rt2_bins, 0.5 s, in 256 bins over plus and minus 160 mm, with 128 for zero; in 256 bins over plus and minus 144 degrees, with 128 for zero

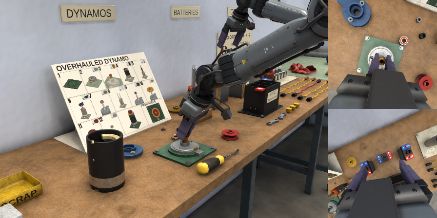R 468 -321 282, 42 -7 -91, -17 -99 0, 94. L 264 237 64, 42 4 -91, 13 -99 2, 21. Base. Camera -309 937 427, 65 -70 -30, -73 -68 -1

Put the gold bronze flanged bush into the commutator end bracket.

0 128 128 128 128 128 128 0 129 128 126 128 128 128 158 128 128 128
